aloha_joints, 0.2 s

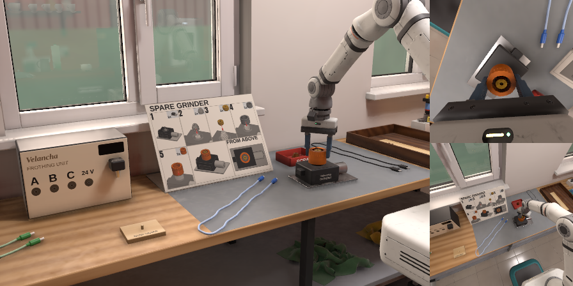R joints 4 41 94 0 45 48, 641 -38 98, 1 0 -100, 78 62 0, 57. Torso joints 487. Base. Camera -434 893 525, 86 -44 -27, -46 -89 -2
[0.065, 0.715, 1.637, -0.001, 0.783, 0.837, 0.52, 0.487, 0.000, 0.000, 0.000]

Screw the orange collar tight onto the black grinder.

[0.067, 0.718, 1.632, 0.008, 0.795, 1.334, 0.42, 0.487, 0.000, 0.000, 0.000]
